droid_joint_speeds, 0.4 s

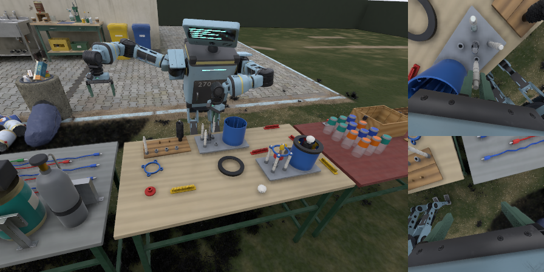R joints 67 119 -52 87 109 -90 -25, 223 -709 329, 0 0 -100, 0 -100 0, 110. L joints 115 6 -100 101 -86 79 33, 385 -47 181, 0 0 -100, -88 -48 0, 15. Torso joints 460. Base. Camera 1400 -396 833, -77 22 -59, 24 97 4

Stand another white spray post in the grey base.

[0.00, 0.00, 0.00, 0.00, 0.00, 0.00, 0.00, 0.00, -0.09, -0.01, -0.08, -0.01, -0.11, -0.07, 0.02, 0.91, 0.000, 0.000, 0.000, 0.000]
